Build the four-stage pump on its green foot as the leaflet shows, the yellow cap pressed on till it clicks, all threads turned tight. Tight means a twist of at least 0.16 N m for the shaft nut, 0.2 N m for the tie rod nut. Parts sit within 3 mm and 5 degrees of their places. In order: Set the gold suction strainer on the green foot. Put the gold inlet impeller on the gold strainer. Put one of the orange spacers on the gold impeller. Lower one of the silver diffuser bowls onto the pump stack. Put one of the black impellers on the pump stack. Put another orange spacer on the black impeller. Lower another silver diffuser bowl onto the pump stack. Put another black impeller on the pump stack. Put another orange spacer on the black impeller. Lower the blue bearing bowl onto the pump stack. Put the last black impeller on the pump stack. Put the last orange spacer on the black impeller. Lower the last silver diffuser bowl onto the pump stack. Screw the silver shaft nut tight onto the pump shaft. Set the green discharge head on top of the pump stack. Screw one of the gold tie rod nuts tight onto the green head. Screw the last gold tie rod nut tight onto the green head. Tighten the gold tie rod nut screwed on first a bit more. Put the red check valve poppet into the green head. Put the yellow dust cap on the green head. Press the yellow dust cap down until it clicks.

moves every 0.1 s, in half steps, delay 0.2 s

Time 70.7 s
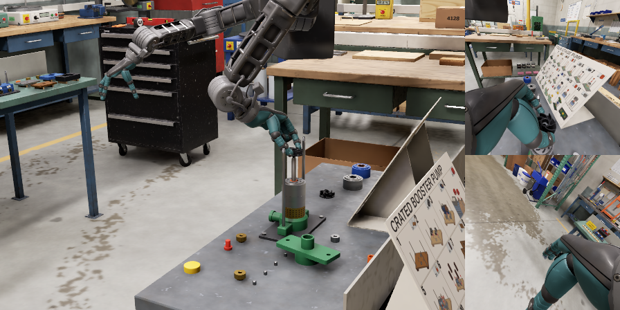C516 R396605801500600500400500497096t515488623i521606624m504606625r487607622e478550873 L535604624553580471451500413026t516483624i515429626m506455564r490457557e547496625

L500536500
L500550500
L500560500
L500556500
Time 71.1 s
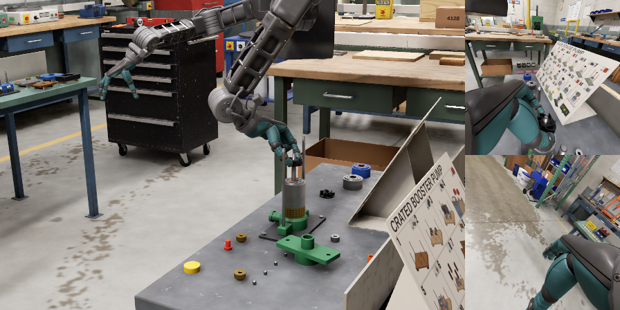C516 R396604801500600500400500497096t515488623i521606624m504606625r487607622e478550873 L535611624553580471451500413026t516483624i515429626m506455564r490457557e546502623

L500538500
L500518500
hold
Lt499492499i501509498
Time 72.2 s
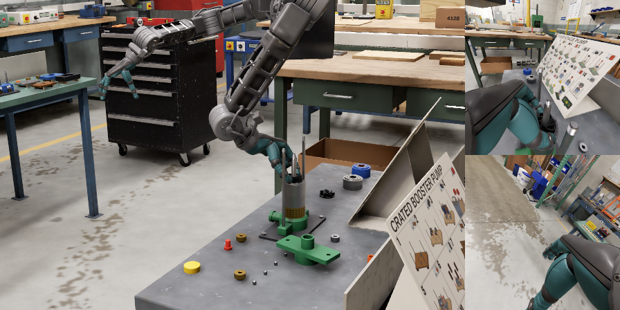C516 R396605801500600500400500497096t515488623i521606624m504606625r487607622e478550873 L535620624552580471451500413027t516484625i515428626m506455564r490457557e544511620

L489458504t499502500i500493500m500500506r500502506
L487436505m500500506r500502506e499446514
L491424502m500501505r500501505e504434519
L505426495m500501504
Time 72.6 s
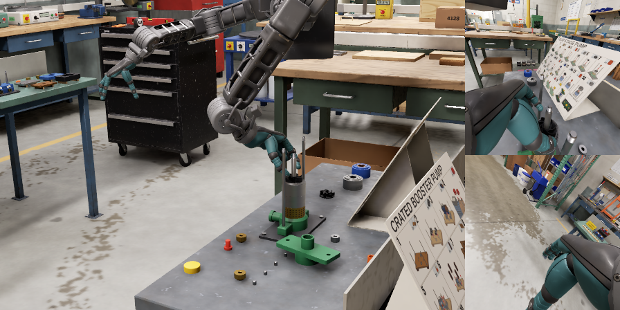C516 R396605801500600500400500497096t515488623i521606624m504606625r487607622e478550873 L534616624552580471451500413037t516489625i515419626m506456568r490459560e545508621

L517438487r500500502
L529452478
L538466467500502500500m500500501
L549482455500504500500
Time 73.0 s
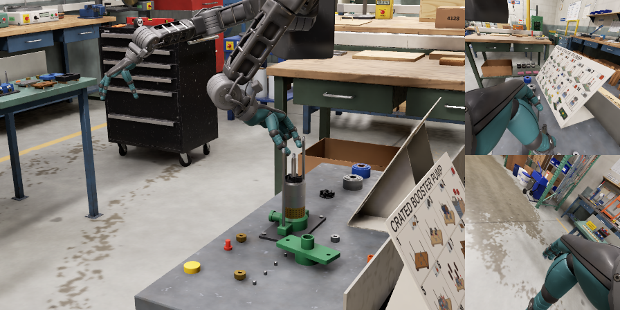C516 R396604801500600500400500497096t515488623i521606624m504606625r487607622e478550873 L535601623552580471451500413035t515488624i515419626m506457573r490460566e546495625

L557498445500506500500
L563516434500506500500
L567532427500508500500
L568546425500510498500
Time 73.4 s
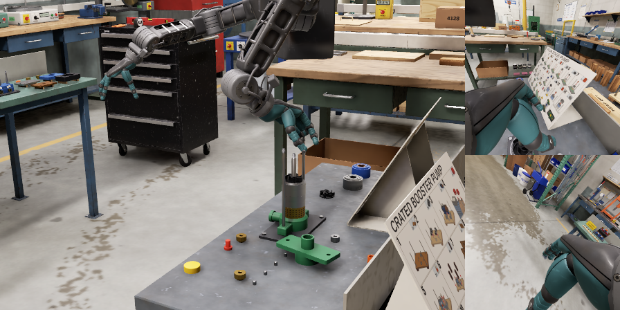C516 R396604801500600500400500497096t515488623i521606624m504606625r487607622e478550873 L545598613551580469449500414035t515488624i515419626m506457574r490460566e549488629

L563554428498510498500
L558562431498510500500
L554568432500510502500
L551574435500510502500
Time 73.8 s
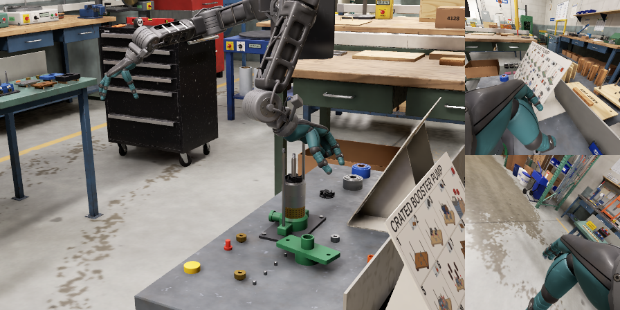C516 R396604801500600500400500497096t515488623i521606624m504606625r487607622e478550873 L558608597550580466444500417035t515488624i515419626m506457574r490460566e549494626

L547578436498510500500
L543584442498510500500
L538588447500510500500
L533592454
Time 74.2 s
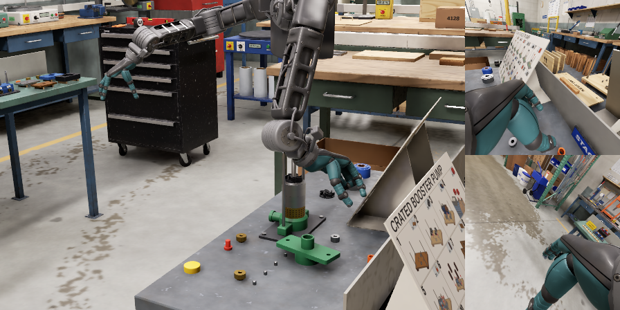C516 R396604801500600500400500497096t515488623i521606624m504606625r487607622e478550873 L568623584547580463439500421035t515488624i515419626m506457574r490460566e548507621

L525592462500504500500
L515578477
L508558490
L503532497
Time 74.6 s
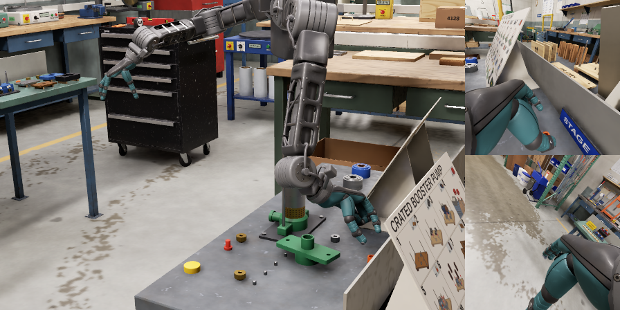C516 R396605801500600500400500497096t515488623i521606624m504606625r487607622e478550873 L574641574546580462435501424035t515488624i515419626m506457574r490460566e546527619

hold
hold
hold
L498520500t500495500i501505500
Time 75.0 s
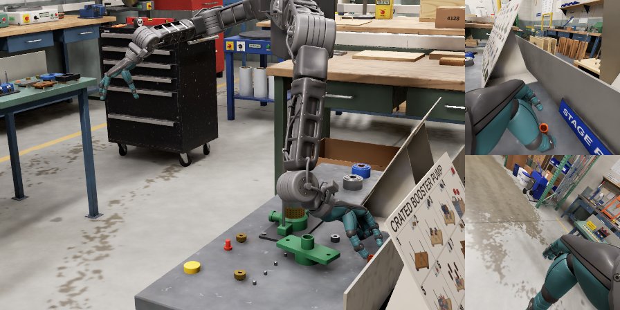C516 R396604801500600500400500497096t515488623i521606624m504606625r487607622e478550873 L575647574546580462435501424035t515488624i515419626m506457574r490460566e546536619

L498536500
L500534502i500505500
L500516500498502502500t500496500i500505500
L500504498t500496500i500505500
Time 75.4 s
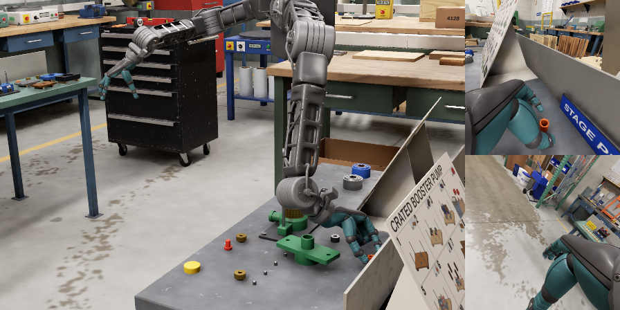C516 R396605801500600500400500497096t515488623i521606624m504606625r487607622e478550873 L575651574546580462435501424029t515484625i515423626m506457574r490460566e545539620

L500502500500500500500t500496500i500505500
Lt500496500i500505500
Lt500496500i500506500
Lt500495500i500506500
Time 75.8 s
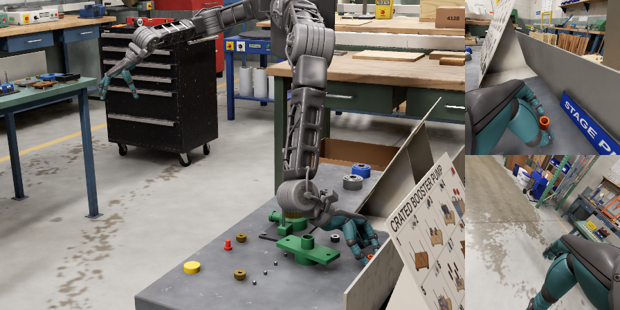C516 R396605801500600500400500497096t515488623i521606624m504606625r487607622e478550873 L575653574546580461435500424022t516480625i515429626m506457574r490460566e545541620

Lt500495500i500506500
Lt499495500i500506500
Lt499495500i500506500
Lt499495500i500506500
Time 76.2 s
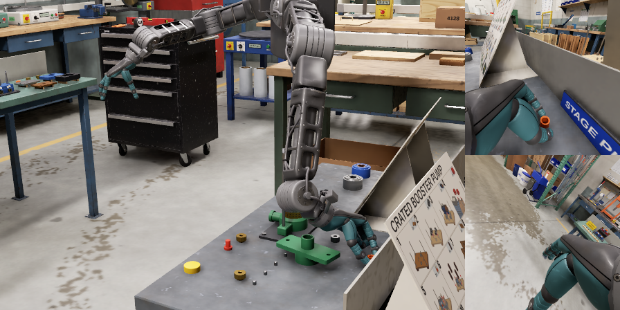C516 R396605801500600500400500497096t515488623i521606624m504606625r487607622e478550873 L575653574546580461435500424013t516474625i515436626m506457574r490460566e545541620

Lt500495500i501505500
L500496500t500499500i500502500
L500478500t501495498i501506498m500500499
L498454502t501491497i502510496m500500497r500500497
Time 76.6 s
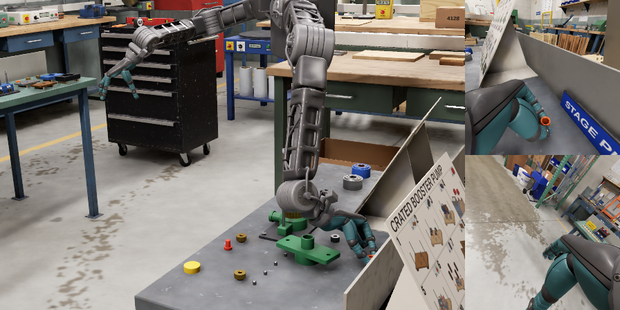C516 R396604801500600500400500497096t515488623i521606624m504606625r487607622e478550873 L575653574546580461435500424006t515470625i516441626m506457574r490460566e545541620

L494430509500496500500t501487496i502512495
L489416520500494500500m500500497r500500497
L480410537500490500500m500500497r500500497
L471412549500490500500m500500497
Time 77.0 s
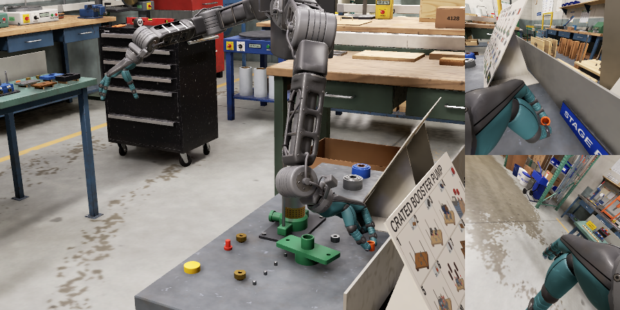C516 R396605801500600500400500497096t515488623i521606624m504606625r487607622e478550873 L574642575546580462436500423005t515469624i516443625m507456572r490460563e546532619

L463416555502488500500m500500497r500500497
L458422560502486500500
L451426563500486500500t502488497m500500497r500499497
L447432566500486500500
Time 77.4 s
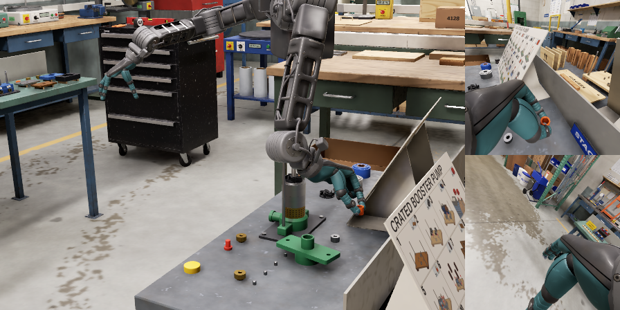C516 R396605801500600500400500497096t515488623i521606624m504606625r487607622e478550873 L568624585548580465442500419005t515469624i516443625m507456568r490460560e547512620

L444436568502486498500i502511497m500500497r500499498
L442440567502486498500
L437444566500486500500
L434448568500486500500i502512496m500499498r500499499
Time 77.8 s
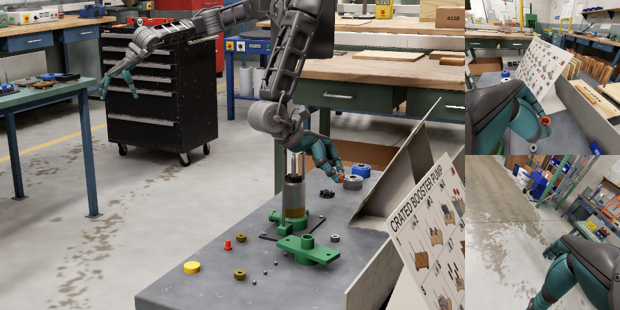C516 R396605801500600500400500497096t515488623i521606624m504606625r487607622e478550873 L558610599551580470449500414005t515469624i516442626m507456565r490459557e548499624

L432454569502486500500
L432462569502488500500e496484507
L438476560500492500500
L449490548500494498500
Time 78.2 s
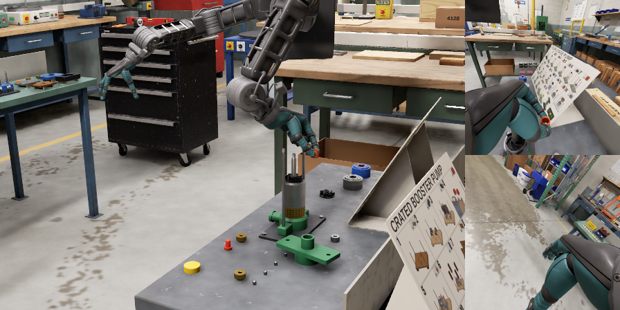C516 R396605801500600500400500497096t515488623i521606624m504606625r487607622e478550873 L545600614554580474457500410005t515469624i517442626m507455563r490458556e550492627

L466506534
L481516520
L494516509
L498508502
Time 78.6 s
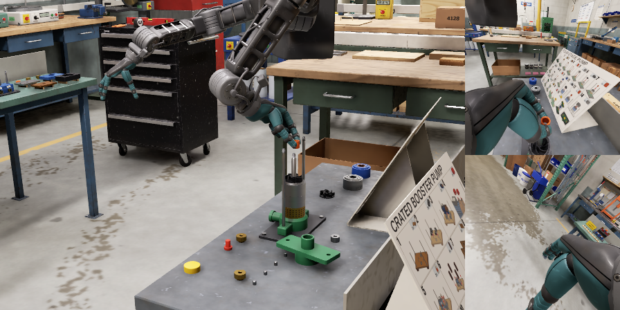C516 R396604801500600500400500497096t515488623i521606624m504606625r487607622e478550873 L536599623555580476460500408005t515469624i517442626m507455563r490458556e548492627

L500502498500498502500
hold
hold
L500510500
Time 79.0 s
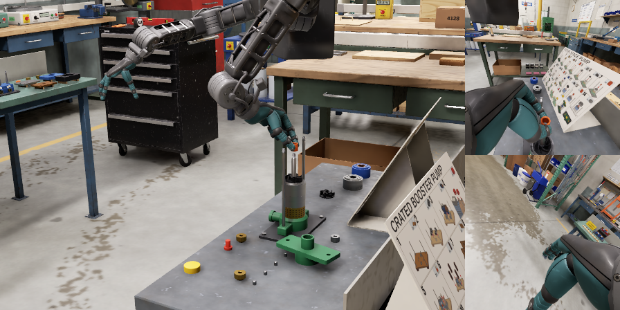C516 R396604801500600500400500497096t515488623i521606624m504606625r487607622e478550873 L535600624555580477461500408005t515469624i517442626m507455563r490458556e548494626

L500520500
L500526502
L500526500
L500526500
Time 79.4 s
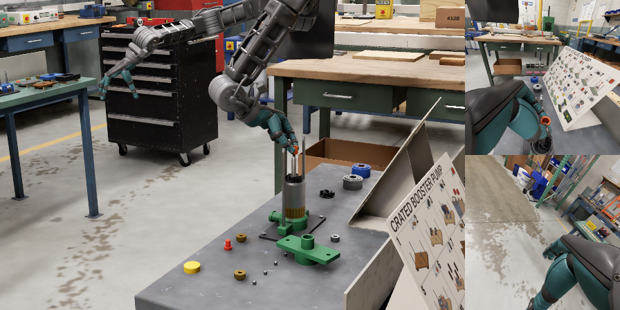C516 R396605801500600500400500497096t515488623i521606624m504606625r487607622e478550873 L535603624555580477461500408005t515469624i517442626m507455563r490458556e548495625

L500530500
L500540500
L500550500
L500544500
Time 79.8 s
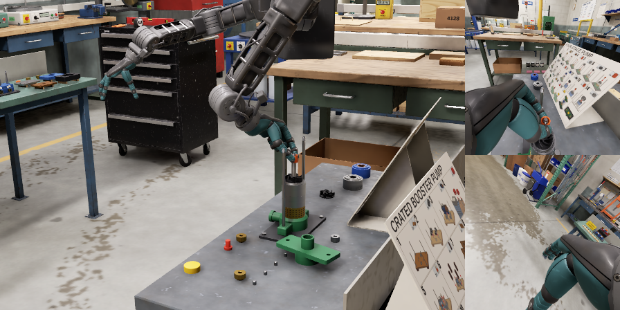C516 R396604801500600500400500497096t515488623i521606624m504606625r487607622e478550873 L535609624555580477461500408005t515469624i517442626m507455563r490458556e547500623

L500532500
L500516500
hold
hold
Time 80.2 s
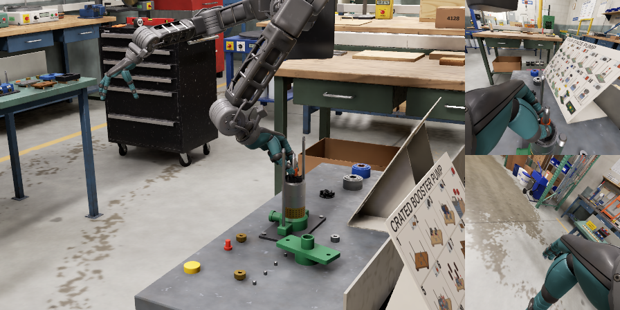C516 R396604801500600500400500497096t515488623i521606624m504606625r487607622e478550873 L535617624555580477461500408005t515469624i517442626m507455563r490458556e545507621

L500500500t502491498i501509497r500499500
L500498500t500497499i500503499r500499500
Lt500501500i500499500r500501500
L498496502t500503500i500497500r500501500
L486486507t500505500i500495500
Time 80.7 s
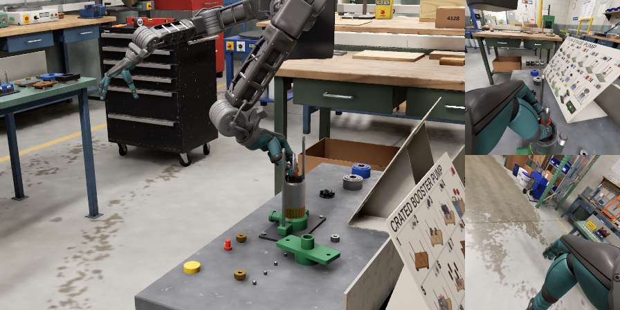C516 R396605801500600500400500497096t515488623i521606624m504606625r487607622e478550873 L535617624555580477461500408006t516469624i516442626m507455563r490457556e545508621

L473474512t500517500i499480499m500501505r500501504
L469472518500500498500t500526500i499472500m500501504r500502506
L473480523500498498500t500519500m500501509r500501507
L480494535500496498500r500501506
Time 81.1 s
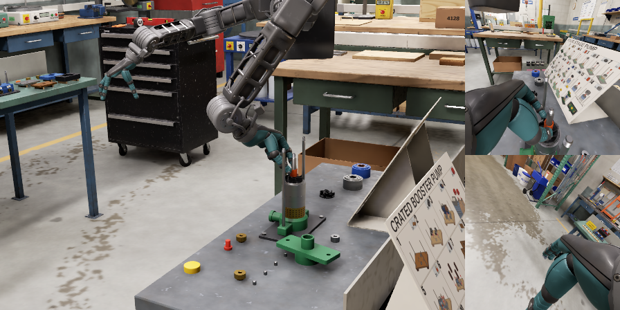C516 R396605801500600500400500497096t515488623i521606624m504606625r487607622e478550873 L533614625555580477461500408017t516477625i516434626m507456564r490458557e545507621

L489510549500494498500m499500506r500500504
L503528570500490498500
L516542585498486498500
L529548592499484496500
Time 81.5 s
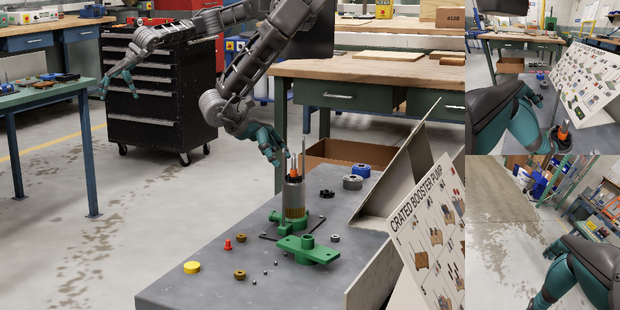C516 R396604801500600500400500497096t515488623i521606624m504606625r487607622e478550873 L528612632556580478463500407047t515496625i515412626m506457573r490460565e545508621

L537550594499482496500t499499500
L544546591499480496500
L550544591499478496500
L554540590499478494500
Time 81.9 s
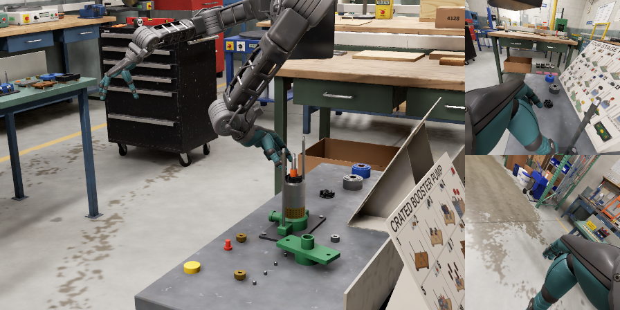C516 R396604801500600500400500497096t515488623i521606624m504606625r487607622e478550873 L533620648560578483472500404047t516496625i515411626m506456574r490460566e544514620

L559536588501478494500
L563532587501476494500
L565530586499476494500
L570526585499476494500
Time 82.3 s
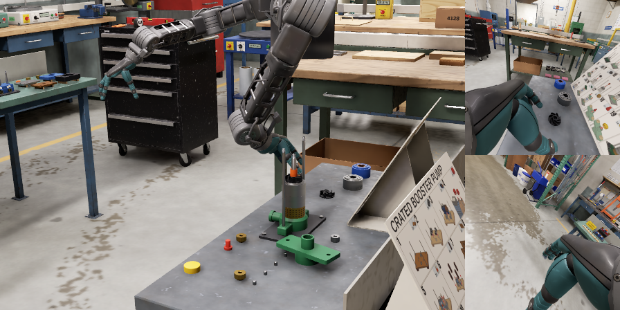C516 R396604801500600500400500497096t515488623i521606624m504606625r487607622e478550873 L545630669566575493488500401046t515495625i515411626m506456574r490460566e544520619

L570522583501476494500
L575518580501476496500
L577516580501478496500
L579512581501478494500
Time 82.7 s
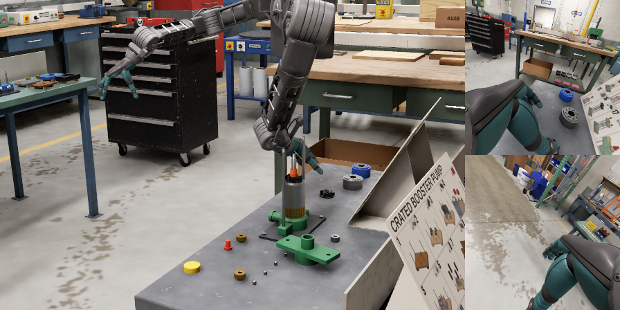C516 R396604801500600500400500497096t515488623i521606624m504606625r487607622e478550873 L560635686570572504505500400046t515495625i515411626m506456574r490460566e545526619

L579510579503480495500
L581510577501482496500
L582510575501484496500
L578510572501484496500
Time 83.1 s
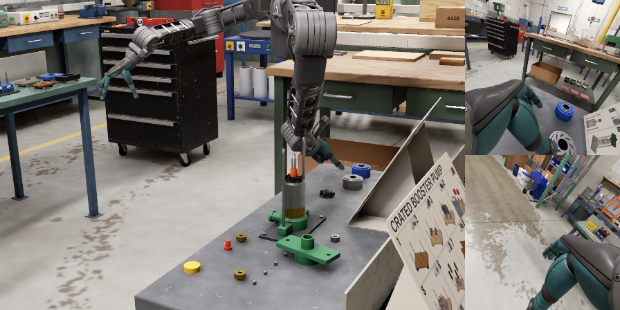C516 R396604801500600500400500497096t515488623i521606624m504606625r487607622e478550873 L576638703571569516521501402046t515495625i515411626m506456574r490460566e547534619

L570512562501488496500
L551516548500492498500
L532520532500494500500
L515514516
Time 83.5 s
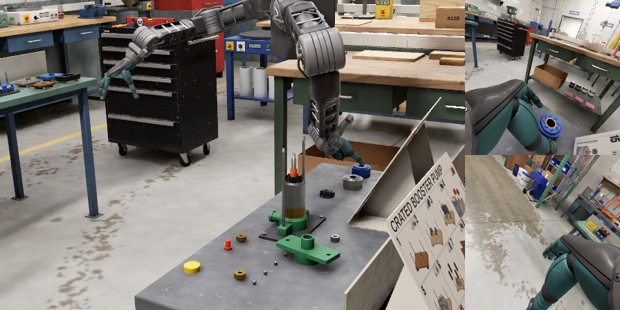C516 R396604801500600500400500497096t515488623i521606624m504606625r487607622e478550873 L592640717571567523531500405046t515495625i515411626m506456574r490460566e552545621

hold
L500500500
hold
L500504500t500495500i499503500
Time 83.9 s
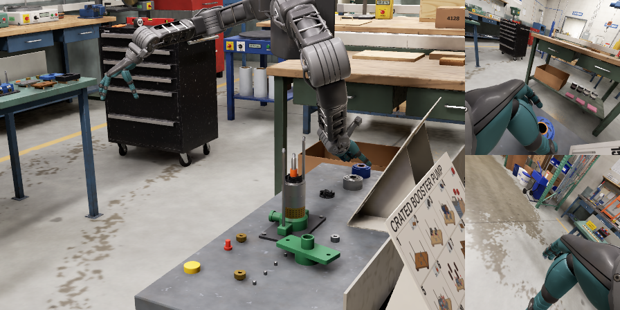C516 R396604801500600500400500497096t515488623i521606624m504606625r487607622e478550873 L597643721570567525534500406046t515495625i515411626m506456574r490460566e555550623

L498526500t500489500i499510500
L498546500
L498540502t500497500i500508500
L500522500t500496499i501503499
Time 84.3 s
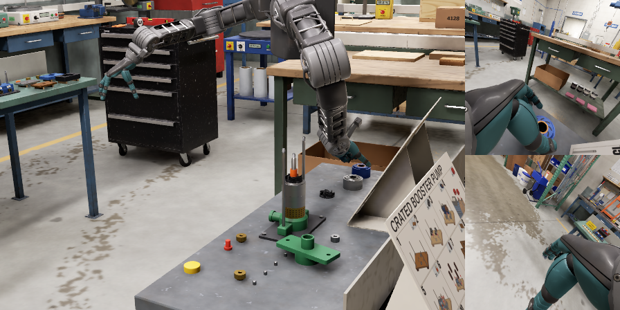C516 R396604801500600500400500497096t515488623i521606624m504606625r487607622e478550873 L597644721570567525534500406040t515490625i515415626m506456574r490460566e555552624

Lt499486498i501510498m501500497r500500498
Lt500478497i502517497r500500497
Li501519497m500500497r500500497
Lt501478497i502521497m500500497r500500497
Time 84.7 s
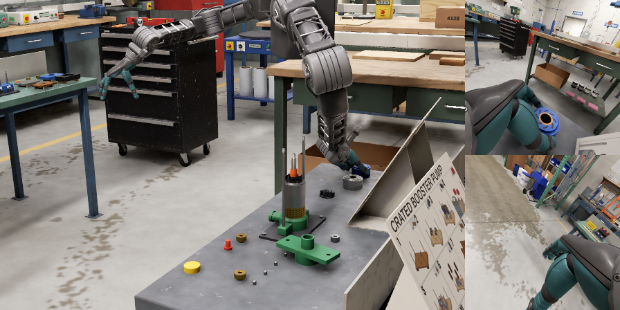C516 R396604801500600500400500497096t515488623i521606624m504606625r487607622e478550873 L597650721570567525534500406034t516487624i515419625m506456573r490460565e556556625

L500498500m500500497r500500497
L500484500m500500497r500500497
L498466498m500500497r500499497
L492458490
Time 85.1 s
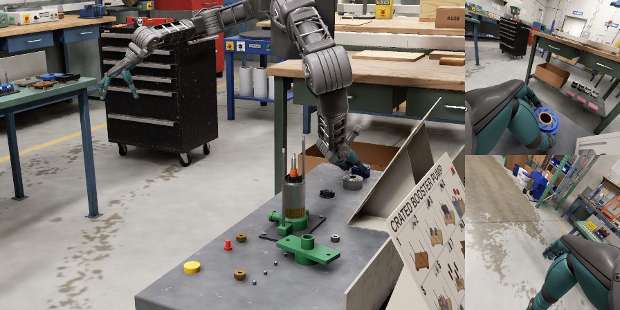C516 R396605801500600500400500497096t515488623i521606624m504606625r487607622e478550873 L596650721570567525534500406033t516485624i515419625m506456569r490460561e556555625

L482460480m500500497r500499498
L463462463
L446462447m500499498r500499498
L431466432502504500500
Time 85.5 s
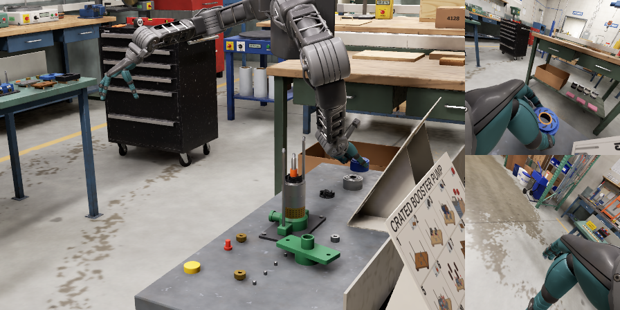C516 R396605801500600500400500497096t515488623i521606624m504606625r487607622e478550873 L595644720570567525534500406033t514485624i515419625m506456566r490459558e554549623

L426468425502510500500
L424468424500514500500
L424468424500516500500
L424468424500520498500
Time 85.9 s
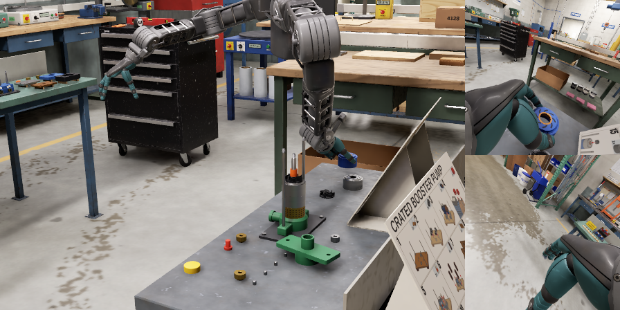C516 R396604801500600500400500497096t515488623i521606624m504606625r487607622e478550873 L582636707571567523531501405033t514485624i515419625m506455564r490458556e548534619

L425468422500522498500
L427468421500524500500
L429466421500526500500
L431462422500528500500
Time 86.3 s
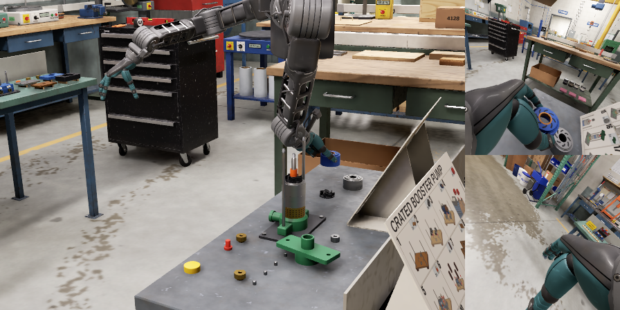C516 R396604801500600500400500497096t515488623i521606624m504606625r487607622e478550873 L566629691573567513517501402033t514485624i515419625m506455564r490458556e544522619

L433460422500528500500
L435458422500528500500t503479496m500500499r500499500
L437458421500528498500
L439456421500528498500
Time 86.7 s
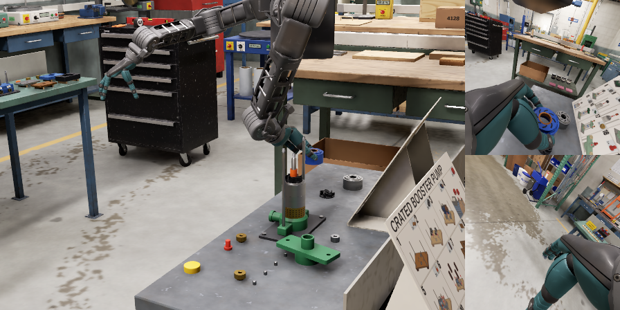C516 R396604801500600500400500497096t515488623i521606624m504606625r487607622e478550873 L552622675574567500499501400033t514485624i515419625m506455564r490458556e542514620

L442454420498528500500
L444450418498528500500
L451448416498526500500
L458446413500524500500
